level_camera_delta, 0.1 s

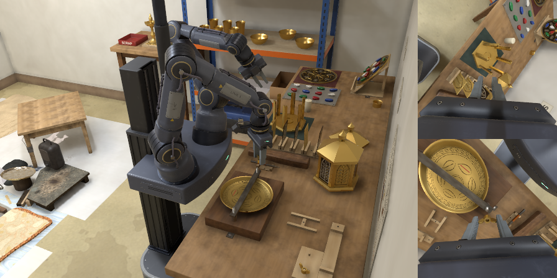R 137 831 1138, 0 100 0, -32 0 95, 40. L 194 716 1537, 50 85 12, 83 -52 19, 19. Base. Camera 971, -3 54 84, 100 6 0

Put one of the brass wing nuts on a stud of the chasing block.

R500513500500500500490 L500500500500500500500
